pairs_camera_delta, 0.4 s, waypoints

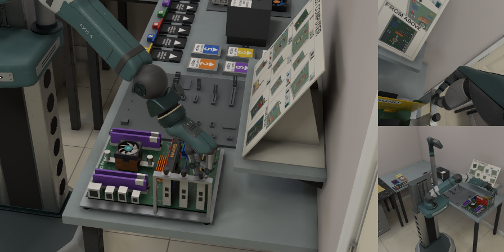R 29 103 1341, 5 83 56, 82 29 -50, 1, tips 13 34 125, 17 56 126, 6 44 69. Base. Camera 1040, 2 -80 -60

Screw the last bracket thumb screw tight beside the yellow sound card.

position x=+0 y=+0 z=+0 grip=+8 thumb thumb_x=+3 thumb_y=-5 thumb_z=+0 index index_x=-2 index_y=+5 index_z=+0 middle middle_x=+0 middle_y=+0 middle_z=+0 | base forward=+0 left=+0 turn_left=+0.0
